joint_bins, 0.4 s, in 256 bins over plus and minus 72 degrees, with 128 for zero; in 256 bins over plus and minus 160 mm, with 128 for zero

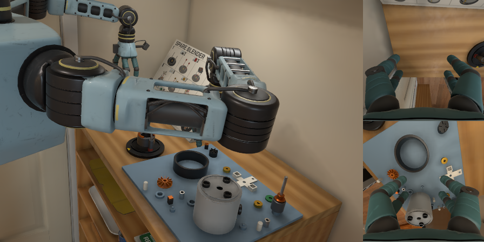R joints 86 58 -85 104 -92 92 -95, 475 -256 146, 0 0 -100, 78 -63 0, 64, tips 18 -40 131, 19 40 131, -19 41 131, -19 -41 131. L joints 105 34 -112 68 -73 82 -77, 584 233 160, 0 0 -100, -31 -95 1, 91, tips 18 53 131, 19 -54 131, -19 -53 131, -19 53 131. Torso joints 758. Base. Camera -208 -672 577, 71 55 -44, 65 -75 10

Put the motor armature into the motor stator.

128 144 131 115 129 130 116 146 128 128 128 128 128 128 128 128 128 128 128 128 128 128 128 128 128 128 128 208 128 128 128 128 128 128 128 128 128 128 128 128 128 128 128 128
